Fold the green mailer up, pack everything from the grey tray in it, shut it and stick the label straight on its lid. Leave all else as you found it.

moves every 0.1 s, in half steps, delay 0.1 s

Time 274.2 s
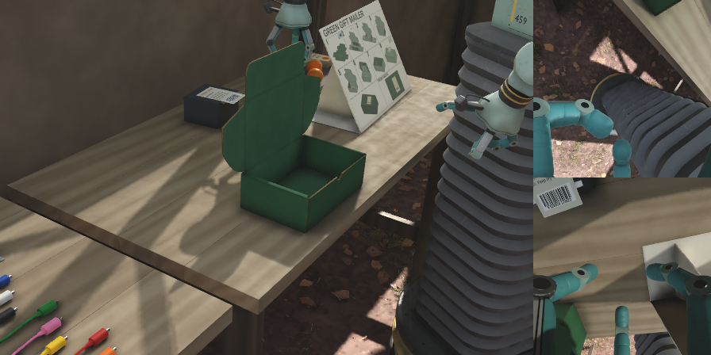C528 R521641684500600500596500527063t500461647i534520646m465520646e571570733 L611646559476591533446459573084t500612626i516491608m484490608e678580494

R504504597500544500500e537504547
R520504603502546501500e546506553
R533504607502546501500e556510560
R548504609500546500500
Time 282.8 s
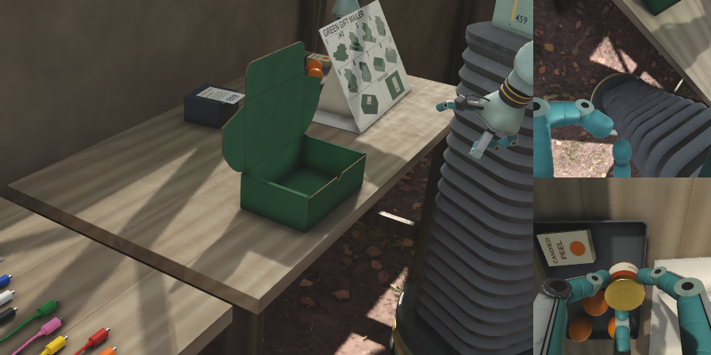C528 R570661791500600501544501410036t500477646i524514646m477513646e632574772 L611646559476591533446459573084t500612626i516491608m484490608e678580494

R439470387500470500500e460498492
R440474385500464500500e450502489
R441476383497460501500
R441476383497456501500
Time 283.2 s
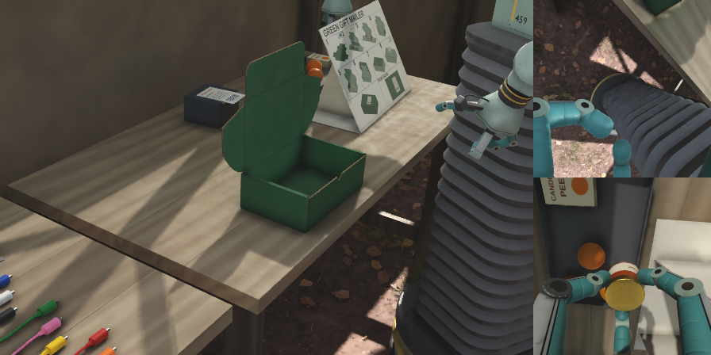C528 R559655771500600501558501418035t500477646i524514646m477513646e626573771 L611646559476591533446459573084t500612626i516491608m484490608e678580494

R441476383500454500500
R441476383500454500500
R440476385500454500500
R440476385500454500500
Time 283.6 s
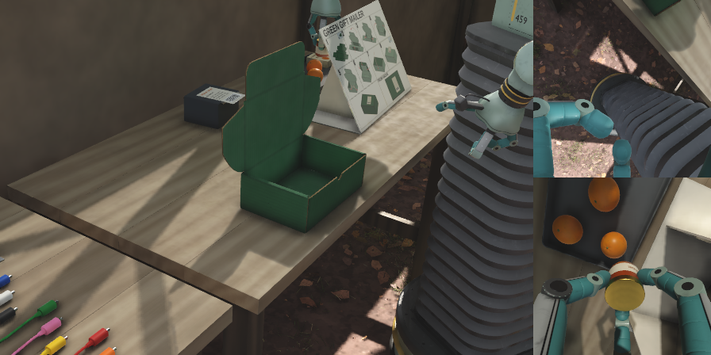C528 R548652751500600501577500437035t500477646i524514646m477514646e615574767 L611646559476591533446459573084t500612626i516491608m484490608e678580494

R441476383500454500500
R441476383499454502500
R440476385499456502500
R440476385499456502500
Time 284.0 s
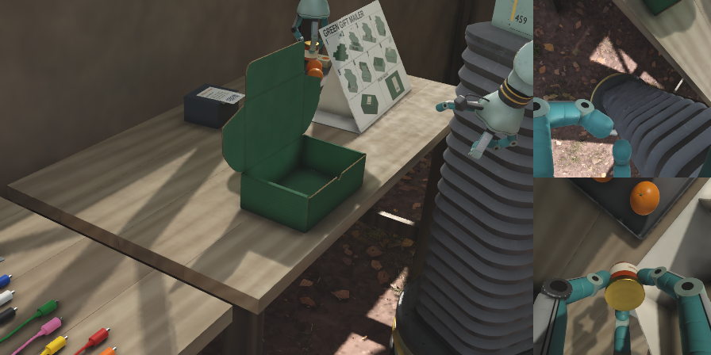C528 R537648731500600500592500461035t500477646i524514646m477514646e600576761 L611646559476591533446459573084t500612626i516491608m484490608e678580494

R442476386500454500500
R444476385500454500500e409504426
R448476386500454500500e414500421
R456480388500454500500e425494424
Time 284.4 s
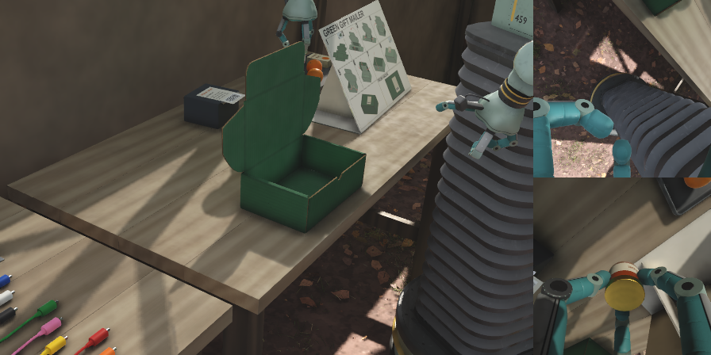C528 R527645711500600500599500487035t500477646i524514646m477513646e586579750 L611646559476591533446459573084t500612626i516491608m484490608e678580494

R469482394499454502500
R483486401499454502500
R498490406499454502500
R514496411500454500500
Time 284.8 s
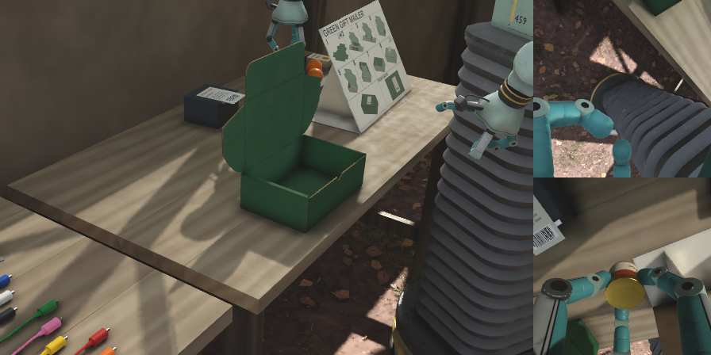C528 R520642692500600500599500515035t500478646i524514646m477513646e574578738 L611646559476591533446459573084t500612626i516491608m484490608e678580494

R527498415500454500500
R540500421500454500500
R551502425500456500500t500508497i488492495m511496496
R561504427500456500500
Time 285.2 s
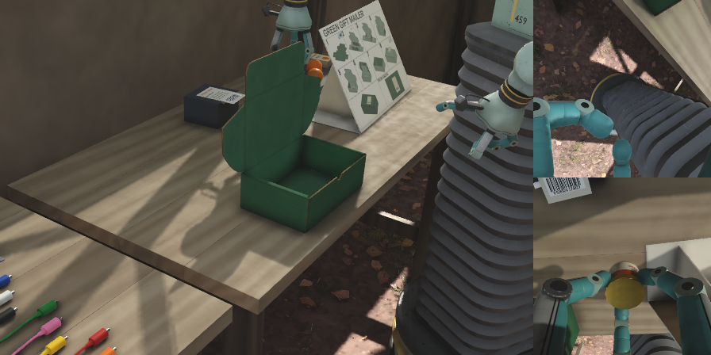C528 R523642677500600500591500542035t500478646i524514646m477513646e569578731 L611646559476591533446459573084t500612626i516491608m484490608e678580494

R568506424500454500500
R575506423500454500500
R579504418500454500500
R588500413498456499500
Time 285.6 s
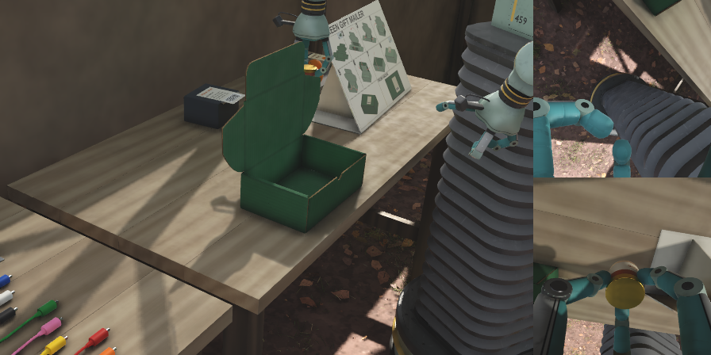C528 R534644663500600500576500565035t500477646i524514646m477513646e567579726 L611646559476591533446459573084t500612626i516491608m484490608e678580494

R592498409498456499500
R595496408498460499500
R592496404500462500500
R582498397500466500500
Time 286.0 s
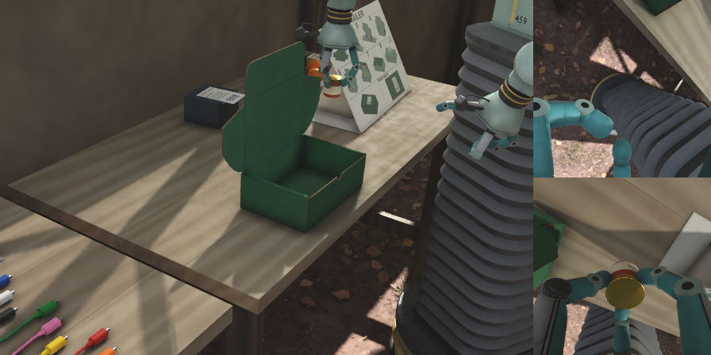C528 R550644648500600500556501583035t500477646i524514646m477513646e562579718 L611646559476591533446459573084t500612626i516491608m484490608e678580494

R566500390500468500500
R537506380500474500500
R509510376500480500500
R479514377498486499500
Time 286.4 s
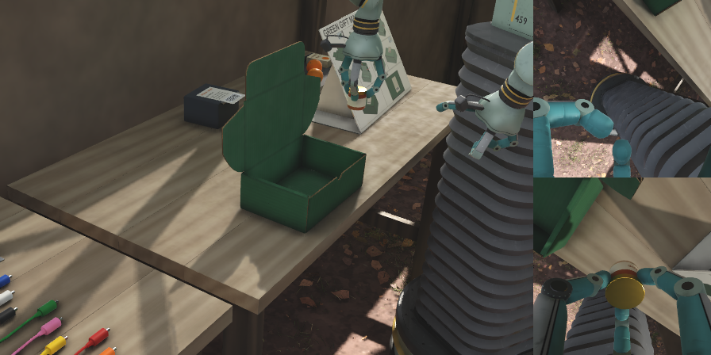C528 R562645629499600500538500592035t500477646i524514646m477513646e557580699 L611646559476591533446459573084t500612626i516491608m484490608e678580494

R456516384
R440518389
R434520393
R433524399499500502500
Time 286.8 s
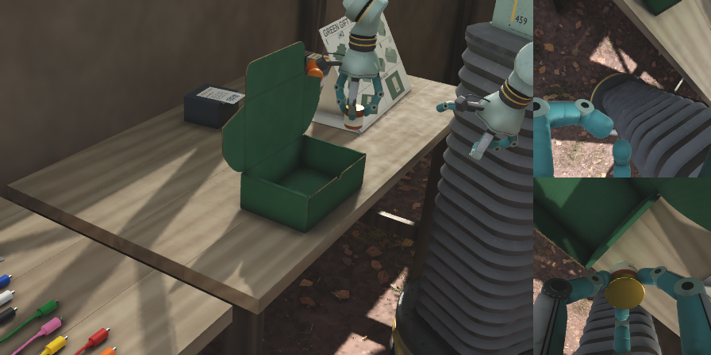C528 R556648608500600500533500595035t500477646i524514646m477513646e555582678 L611646559476591533446459573084t500612626i516491608m484490608e678580494

R439532409
R457546437
R477562469
R492576494
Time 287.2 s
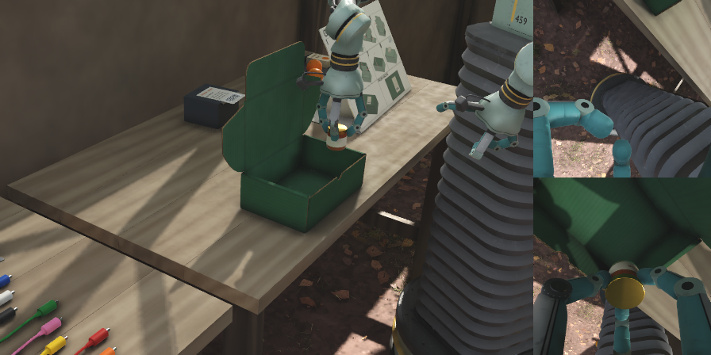C528 R545654591500600500533500595035t500477646i524514646m477513646e558585660 L611646559476591533446459573084t500612626i516491608m484490608e678580494

R498582504
R500584504
R501580503i487493494m511497496
R501564503
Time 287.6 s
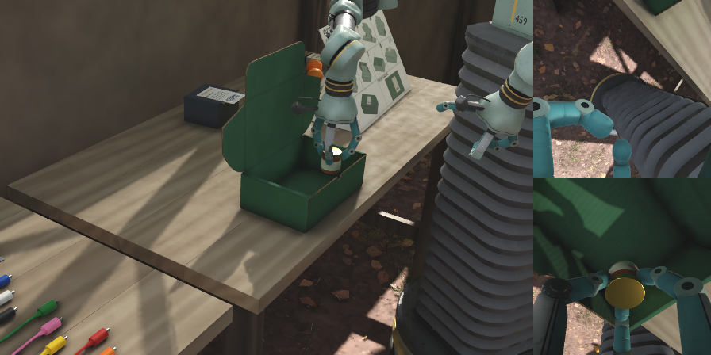C528 R544668590500600500533500595035t500477646i524514646m477513646e560594658 L611646559476591533446459573084t500612626i516491608m484490608e678580494

R501544503
R503522504
R503508504
hold
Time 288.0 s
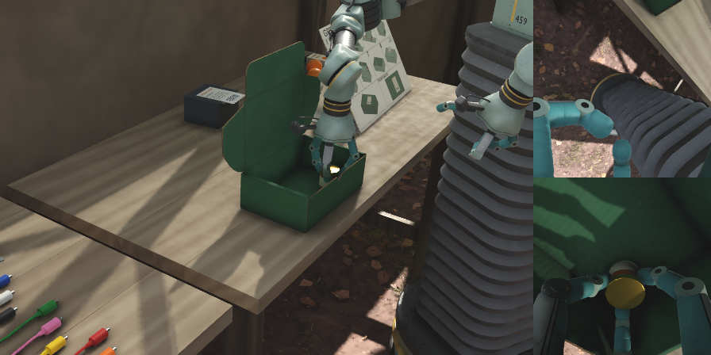C528 R544678590500600500533500595035t500478646i524514646m478514646e562600656 L611646559476591533446459573084t500612626i516491608m484490608e678580494

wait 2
Rt500504499i493497498m505498499
Rt500499500i500500501m500500501
Rt500498500i501501500m499501500
Rt500497500i502501500m498501500
Rt500497499i503502499m497502499
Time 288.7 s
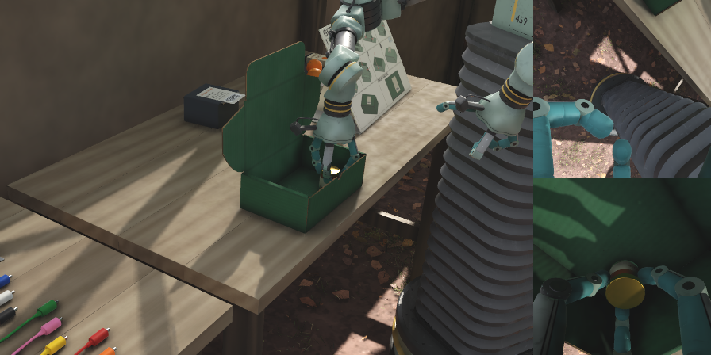C528 R544678590500600499533501595038t500476646i526514647m476514646e562600656 L611646559476591533446459573084t500612626i516491608m484490608e678580494

Rt500490500i507504500m493504500
Rt500482500i514508500m486508500
Rt500481501i514508501m485508501
Ri508505500m490506500
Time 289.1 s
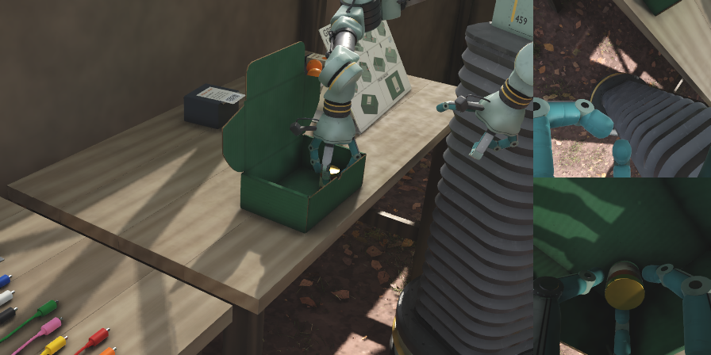C528 R544678590500600499533501595055t500465646i532518646m470518646e562600656 L611646559476591533446459573084t500612626i516491608m484490608e678580494

Ri503502500m495503500
R501498503
hold
R501486503
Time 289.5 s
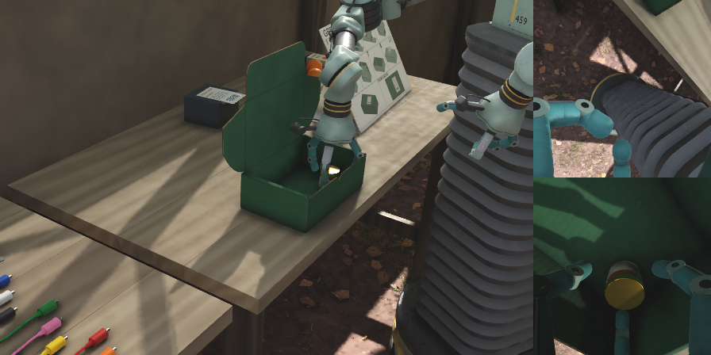C528 R544678590500600499533501595078t500453647i541523647m460524646e562600656 L611646559476591533446459573084t500612626i516491608m484490608e678580494

R501464503
R501430503
R503398504
R513388519
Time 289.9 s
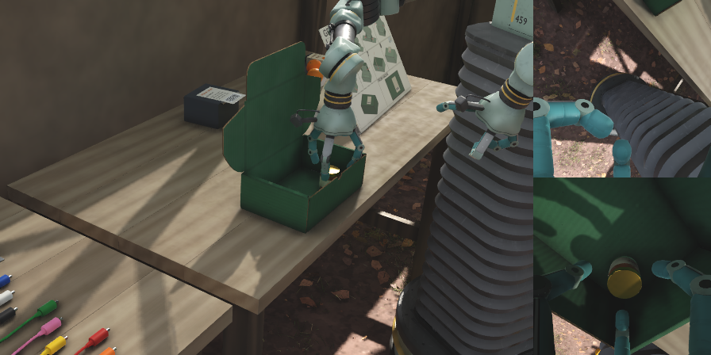C528 R544671590500600499533501595078t500453647i541523647m460524646e561597657 L611646559476591533446459573084t500612626i516491608m484490608e678580494

R529400550
R550426581
R562450603
R570466613e489488610
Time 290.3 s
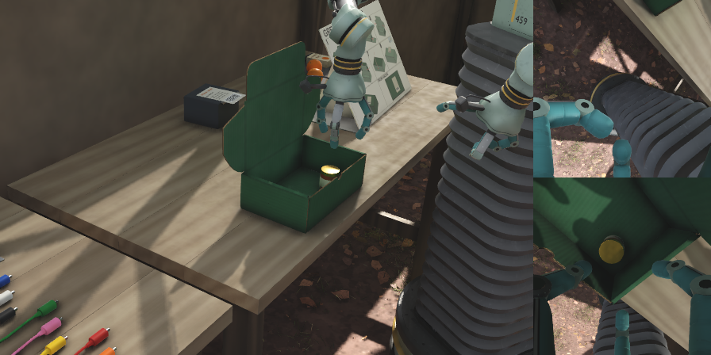C528 R549655598499600499533501595078t500453647i541523647m460524646e557586666 L611646559476591533446459573084t500612626i516491608m484490608e678580494

R571474616e497496609
R570476618501502498500
R562476621501506498500
R543478623503512499500
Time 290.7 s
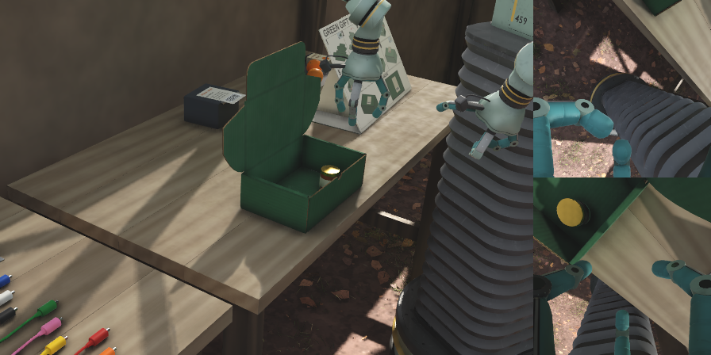C528 R561651618499600499533501594078t500453647i541523647m460524646e555584686 L611646559476591533446459573084t500612626i516491608m484490608e678580494

R517482626503518499500
R480486621504528502500
R441492609504536502500
R411494593504542502500
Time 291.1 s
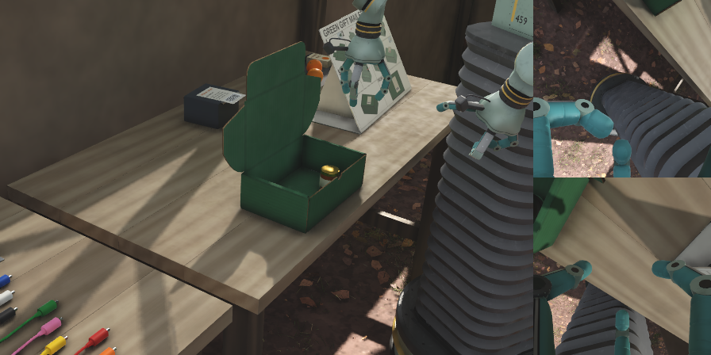C528 R562648640498600500545500589078t500453647i541523647m459524646e559582707 L611646559476591533446459573084t500612626i516491608m484490608e678580494

R395496581504546502500
R392494577503546504500
R396490579503546504500
R403484587502546505500
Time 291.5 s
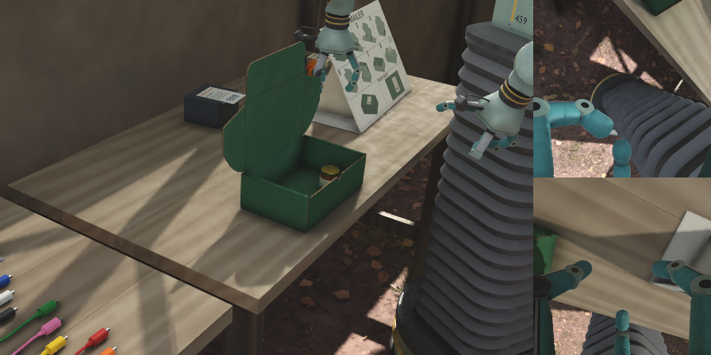C528 R544647654498600503567499574078t500453647i541523647m460524646e563580719 L611646559476591533446459573084t500612626i516491608m484490608e678580494

R409480594503546504500
R416476602505546504500
R424474608505546504500
R437474614505546504500
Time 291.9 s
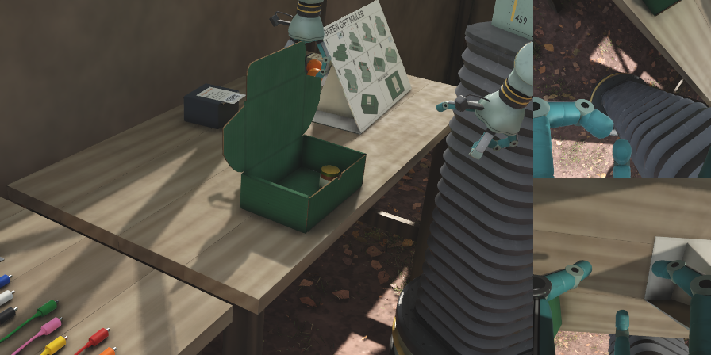C528 R527644670497600505585500552078t500453647i541523647m460524646e567578726 L611646559476591533446459573084t500612626i516491608m484490608e678580494

R449476620502546505500
R466482626503544504500
R484490632503540504500
R501500633503536504500
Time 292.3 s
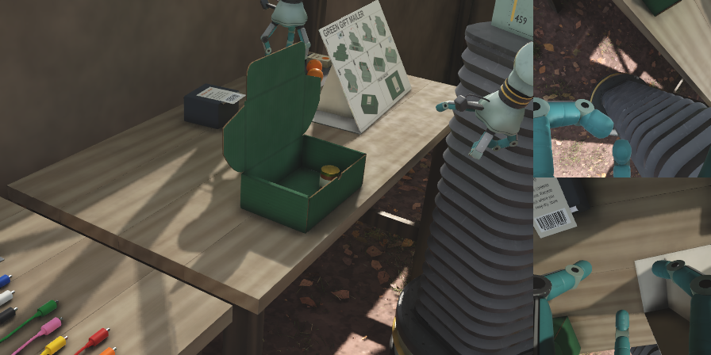C528 R518641692497600507596501527078t500453647i541523647m460524646e572577734 L611646559476591533446459573084t500612626i516491608m484490608e678580494

R518508633503534504500
R531514630503530504500
R542516626504528502500
R544518625504526502500
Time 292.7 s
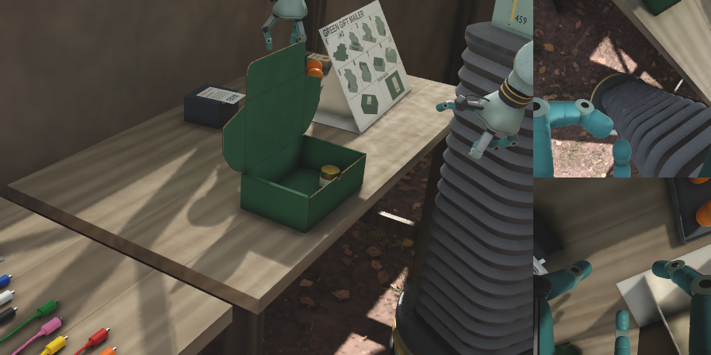C528 R521643715497600509600503508078t500453647i541523647m460524646e581577746 L611646559476591533446459573084t500612626i516491608m484490608e678580494

R547518624504526502500
R547518624501526503500
R547518624501526503500
R549518625501526503500
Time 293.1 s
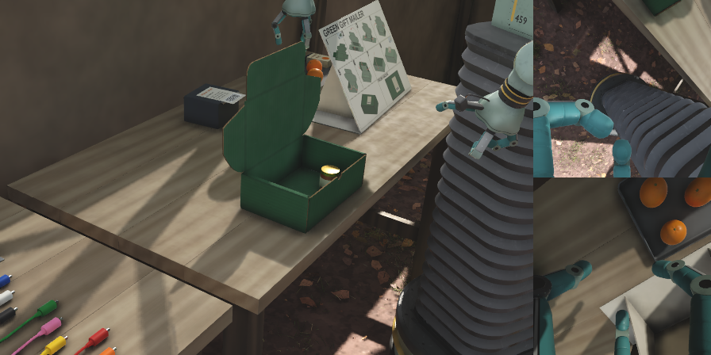C528 R528647737497599511600504492078t500453647i541523647m459524646e593577756 L611646559476591533446459573084t500612626i516491608m484490608e678580494

R549520625504526502500
R547518624504526502500
R547518624502526501500
R546518626501526503500
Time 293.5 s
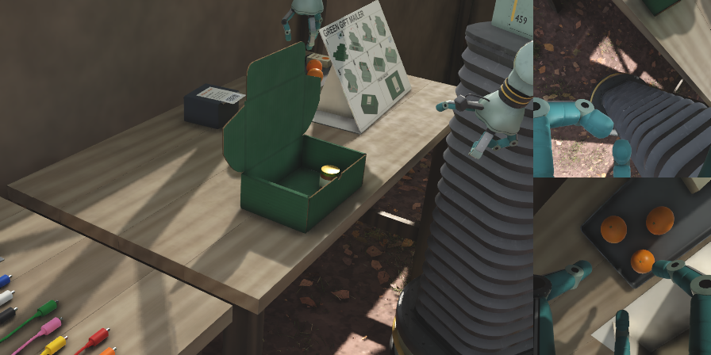C528 R536651759498599512597505476078t500453647i541523647m460524646e604576763 L611646559476591533446459573084t500612626i516491608m484490608e678580494

R547520624501526503500e535502515 Le496500503
R546520622503524504500
R543518618504522502500
R542520616502520501500
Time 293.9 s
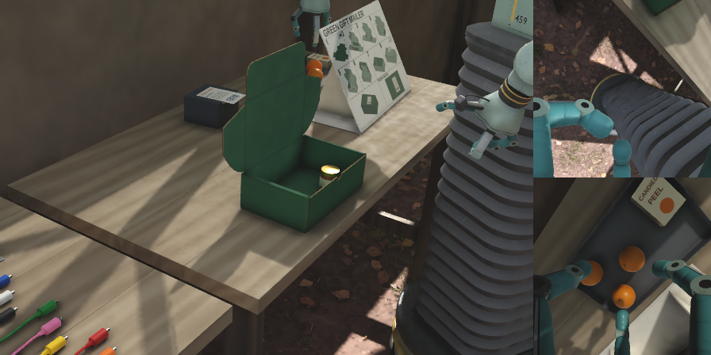C528 R543655781499599513592506461078t500453647i541523647m459524646e611576766 L611646559476591533446459573084t500612626i516491608m484490608e678580494

R542522611502516501500
R540526606502512501500
R539528603
R533524584
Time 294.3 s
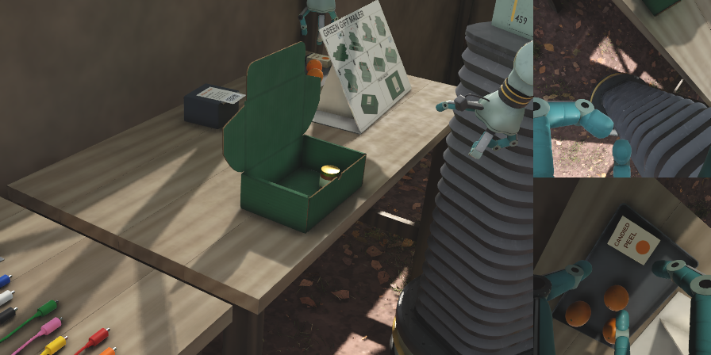C528 R550660801500599513588506453078t500453647i541523647m460524646e612576766 L611646559476591533446459573084t500612626i516491608m484490608e678580494

R520512552
hold
R504496502
hold
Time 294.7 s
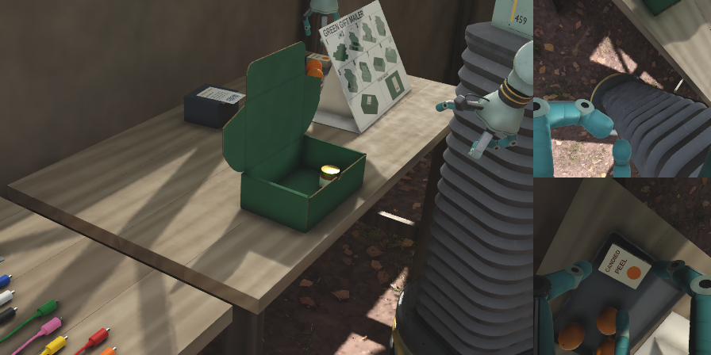C528 R553662810500599514588507453078t500453647i541523647m459524646e608578765 L611646559476591533446459573084t500612626i516491608m484490608e678580494

hold
hold
R504526497
R502556496
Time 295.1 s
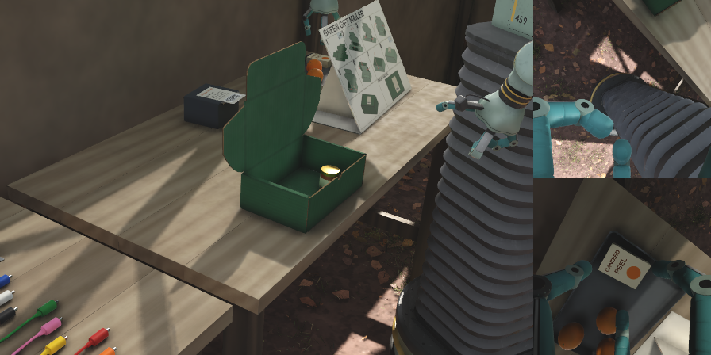C528 R553662810500599514588507453078t500453647i541523647m459524646e608578765 L611646559476591533446459573084t500612626i516491608m484490608e678580494

R504576497
R503574499
R504560500
R503544499
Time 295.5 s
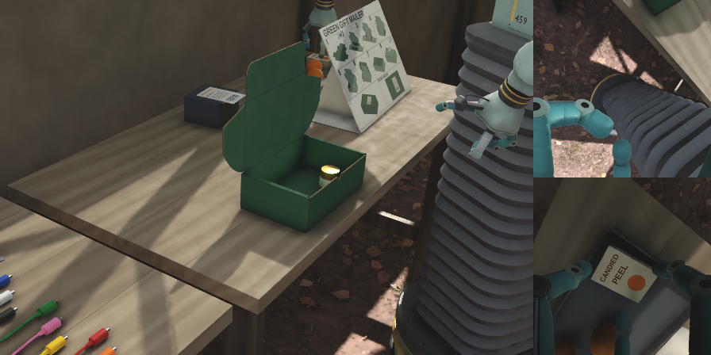C528 R553675809500599514588507453078t500453647i540523647m459524646e601582761 L611646559476591533446459573084t500612626i516491608m484490608e678580494

R505524494
R505512485
R506506478
R507506477
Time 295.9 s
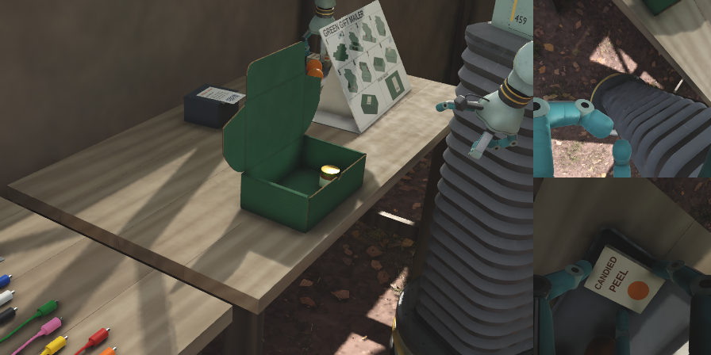C528 R554680808500599514588507453078t500453647i541523647m459524646e598585758 L611646559476591533446459573084t500612626i516491608m484490608e678580494

R504508482
R503506488
hold
hold
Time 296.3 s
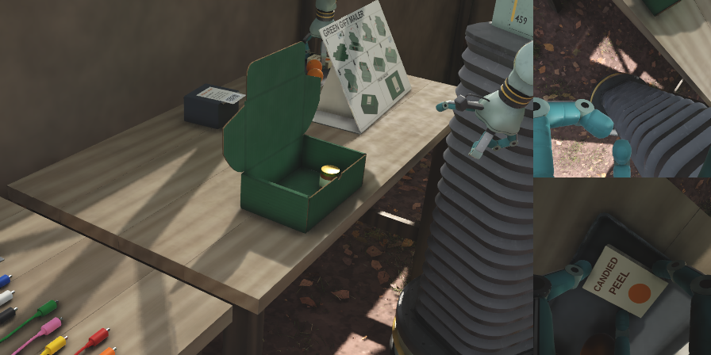C528 R554682806500599514588507453078t500453647i541523647m460524646e599584759 L611646559476591533446459573084t500612626i516491608m484490608e678580494

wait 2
Rt500505500i496498500m504497500
hold
Rt500505499i496498500m504497500
Rt500499499i496498500m504498500
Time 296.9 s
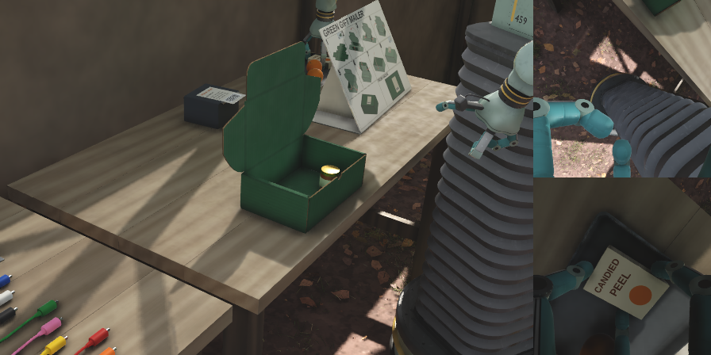C528 R554682806500599514588507453073t500456647i539522647m462522646e599584759 L611646559476591533446459573084t500612626i516491608m484490608e678580494

Rt500498500i496497500m504498500
Ri496497500m504498500
Ri495497500m504498500
Rt500502500i497499500m502499500
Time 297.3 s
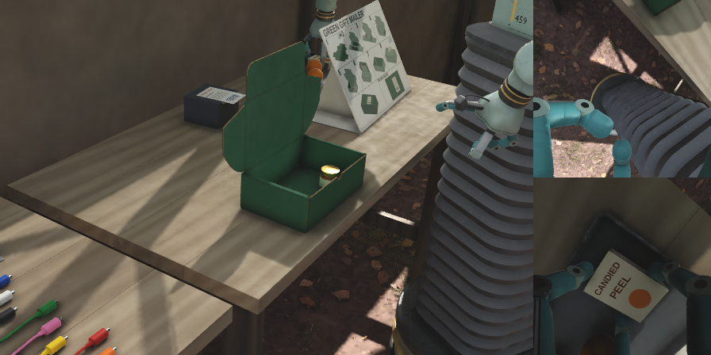C528 R554682806500599514588507453067t500455647i535520647m466520646e599584759 L611646559476591533446459573084t500612626i516491608m484490608e678580494

Rt500507499i493497498m507496498
Rt500510498i488494496m512494497
Rt500510498i487493496m513493496
hold
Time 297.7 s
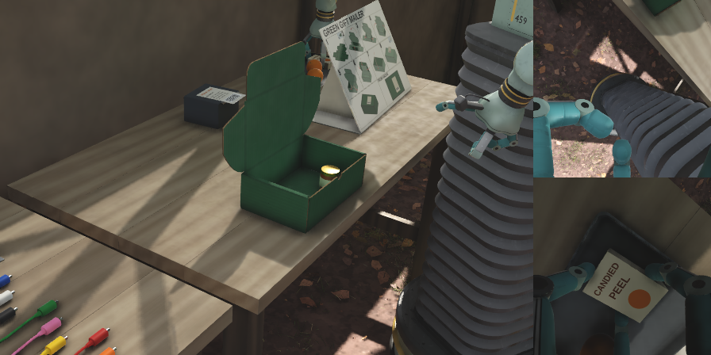C528 R554682806500599514588507453063t500458646i533518646m467519646e599584759 L611646559476591533446459573084t500612626i516491608m484490608e678580494

Ri488494497
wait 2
R504466497
R503436495
R499404488499500502500
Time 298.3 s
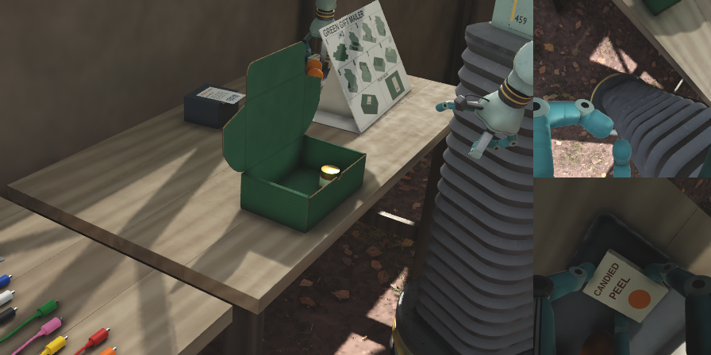C528 R554680805500599514588507453063t500458646i533518646m467518646e600584760 L611646559476591533446459573084t500612626i516491608m484490608e678580494

R493390477
R483394452500498500500
R470408424502494501500
R461430397502488501500
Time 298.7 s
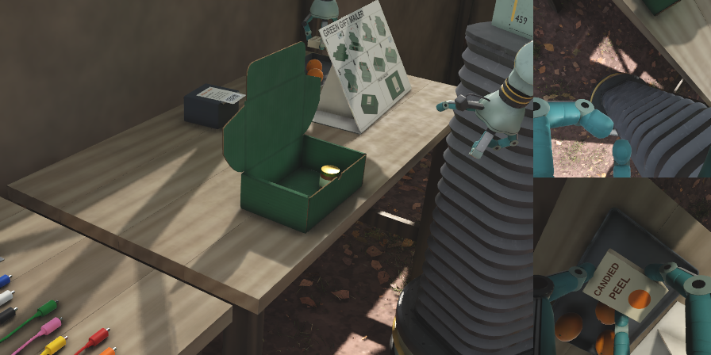C528 R552663800499599513588507453063t500458646i533518646m467518646e612577766 L611646559476591533446459573084t500612626i516491608m484490608e678580494

R456448384502480501500
R454462378500472500500
R453470376500466500500m513495497
R454474374500462500500
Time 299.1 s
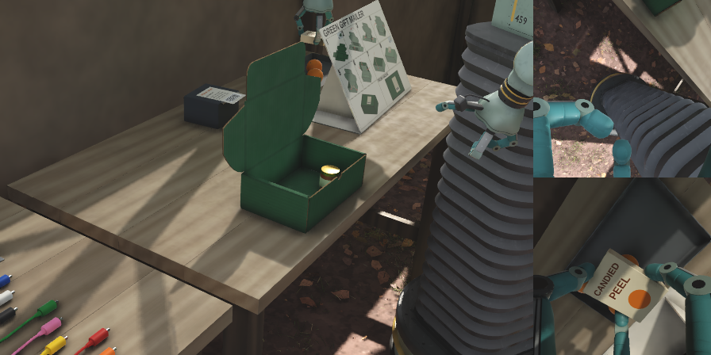C528 R544654780497599514593508464063t500458646i533518646m467518646e614574767 L611646559476591533446459573084t500612626i516491608m484490608e678580494

R454478374500462500500
R452480373500460500500
R452480373500460500500
R452480373498460499500
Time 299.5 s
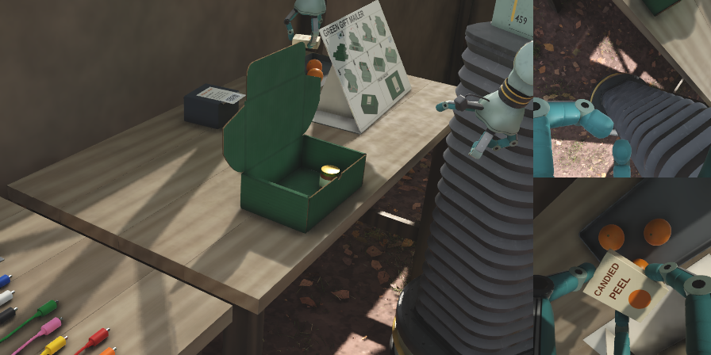C528 R535651758494599513599508487062t500458646i533518646m467519646e607575764 L611646559476591533446459573084t500612626i516491608m484490608e678580494

R454480374498460499500
R454480374498460499500i487495497
R455480372500460500500
R452478373500462500500
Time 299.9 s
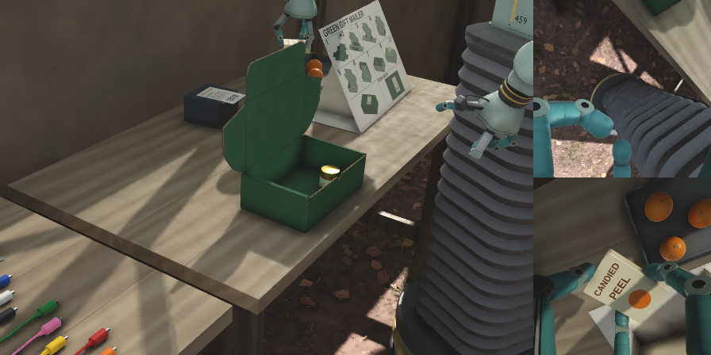C528 R527648736492599511599507512062t500458646i533519646m467519646e597578759 L611646559476591533446459573084t500612626i516491608m484490608e678580494

R452478373499462502500e424508441
R454480374499460502500e423504434
R457480373499460502500e428500432
R465480370500458500500
